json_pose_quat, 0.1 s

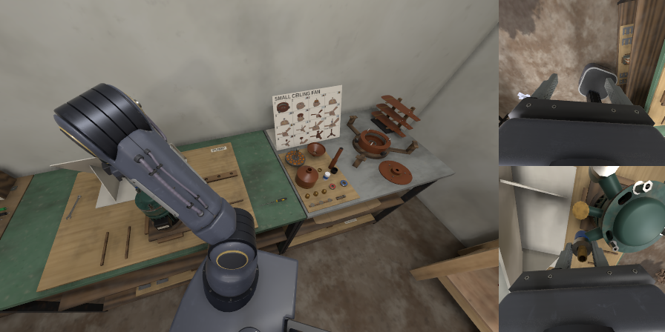R 500 -348 222, 0 0 -100, -75 67 0, 36. L 436 400 324, -1 -1 -100, 26 -96 1, 92. Base. Head -76 52. Camera -8 -74 792, 14 -60 -78, -97 -24 0
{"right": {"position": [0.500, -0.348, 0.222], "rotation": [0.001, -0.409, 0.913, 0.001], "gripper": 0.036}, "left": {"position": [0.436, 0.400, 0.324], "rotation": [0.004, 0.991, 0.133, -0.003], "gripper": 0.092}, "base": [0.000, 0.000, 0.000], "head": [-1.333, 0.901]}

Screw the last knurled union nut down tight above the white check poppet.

{"right": {"position": [0.498, -0.348, 0.223], "rotation": [0.000, -0.176, 0.984, -0.002], "gripper": 0.000}}
